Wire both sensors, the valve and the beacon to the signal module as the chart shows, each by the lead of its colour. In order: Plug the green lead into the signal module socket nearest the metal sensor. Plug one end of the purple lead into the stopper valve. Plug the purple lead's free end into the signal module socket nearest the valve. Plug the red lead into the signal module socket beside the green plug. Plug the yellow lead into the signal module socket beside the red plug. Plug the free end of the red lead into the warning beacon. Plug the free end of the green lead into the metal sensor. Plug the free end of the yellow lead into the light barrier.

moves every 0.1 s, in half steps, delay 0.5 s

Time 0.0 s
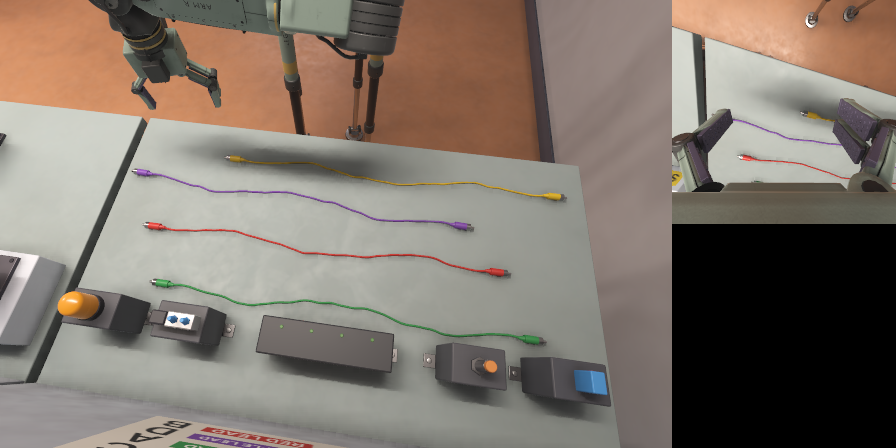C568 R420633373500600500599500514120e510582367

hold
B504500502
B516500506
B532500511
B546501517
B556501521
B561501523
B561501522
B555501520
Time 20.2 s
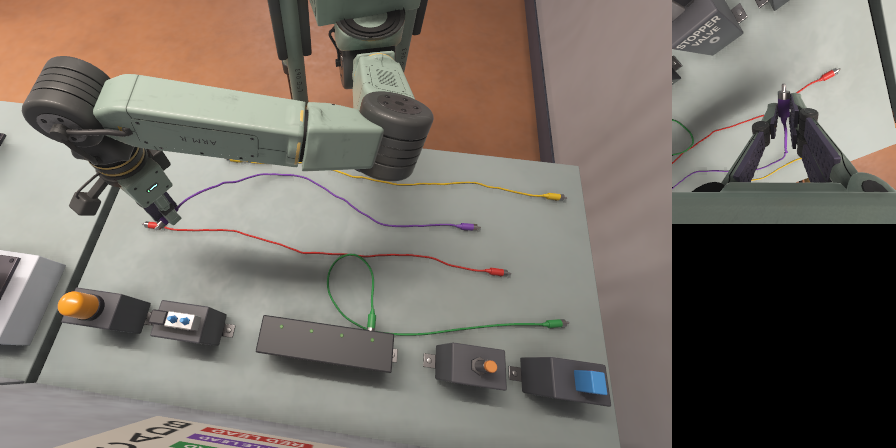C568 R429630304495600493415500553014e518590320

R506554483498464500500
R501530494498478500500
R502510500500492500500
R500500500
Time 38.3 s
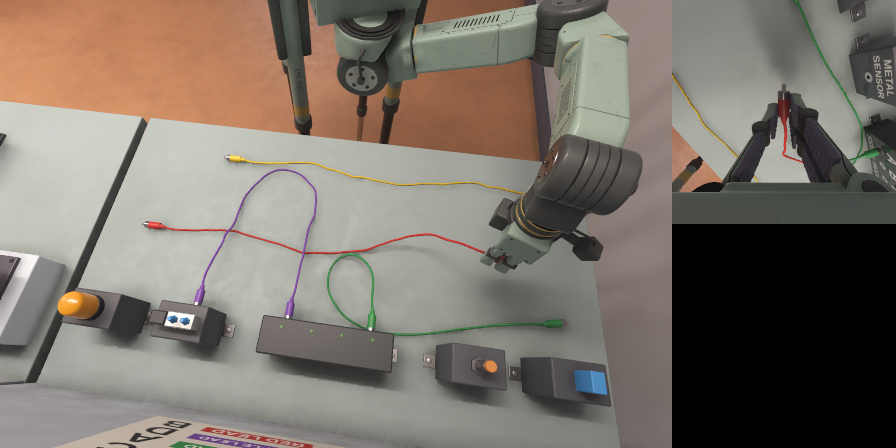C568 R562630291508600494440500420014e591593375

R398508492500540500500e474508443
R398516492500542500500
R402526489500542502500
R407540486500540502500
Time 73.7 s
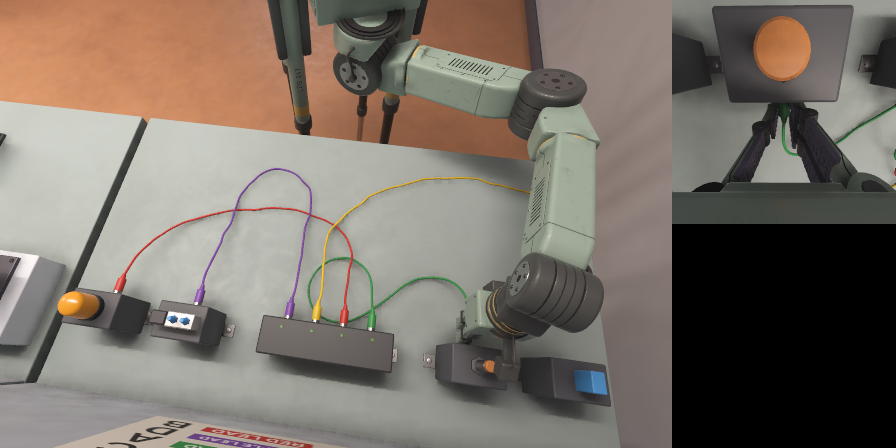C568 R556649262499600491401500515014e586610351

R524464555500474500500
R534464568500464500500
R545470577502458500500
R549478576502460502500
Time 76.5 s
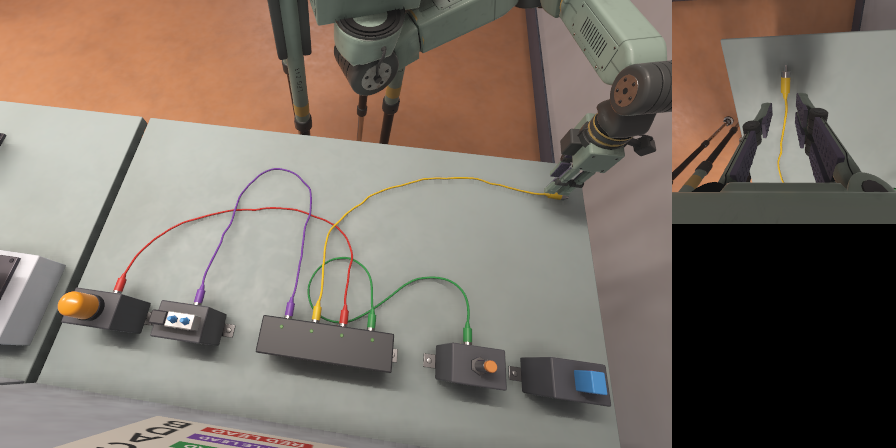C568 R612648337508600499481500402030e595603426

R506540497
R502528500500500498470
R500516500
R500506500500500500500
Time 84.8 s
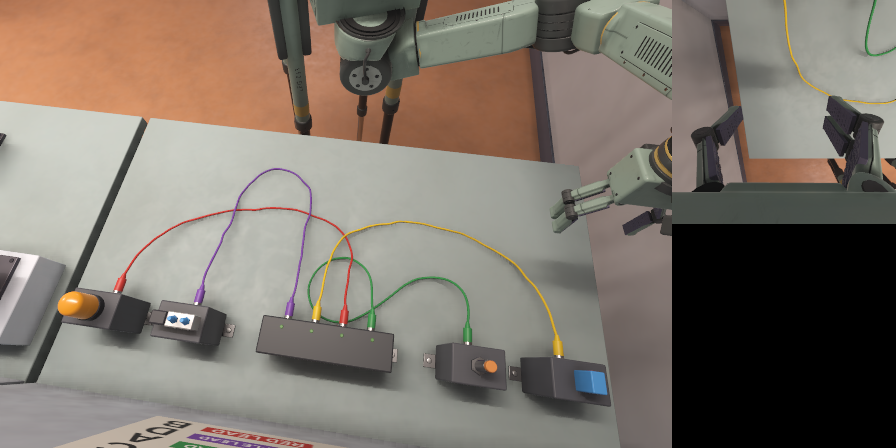C568 R601620304499600491401501515109e597597392

hold
hold
hold
hold
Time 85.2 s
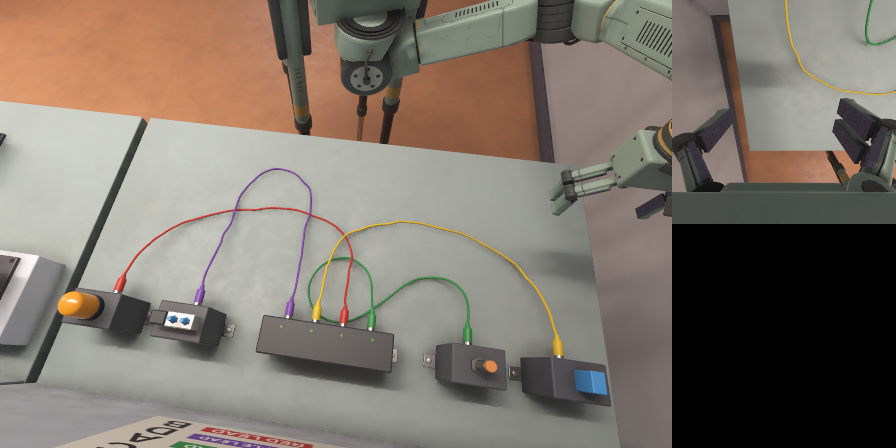C568 R601618306499600491401500515119e597597393

hold
hold
hold
hold
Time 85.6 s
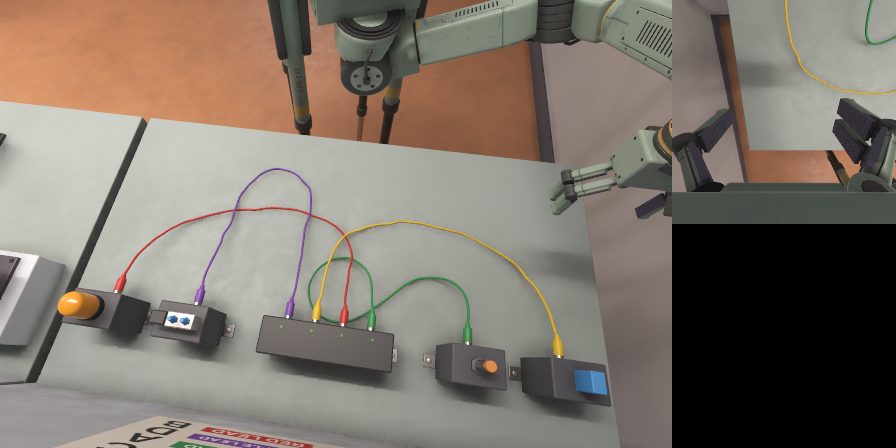C568 R601618307499600492401500515119e597597393

hold
hold
hold
hold
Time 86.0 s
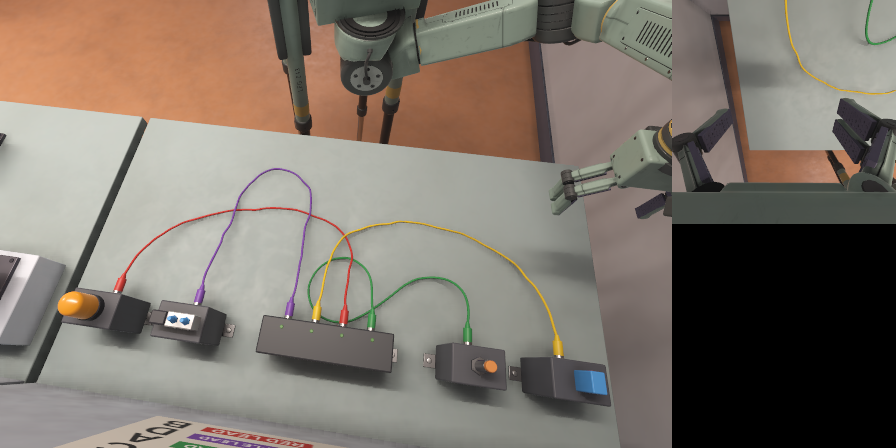C568 R601618307499600492401500515119e597597393

done
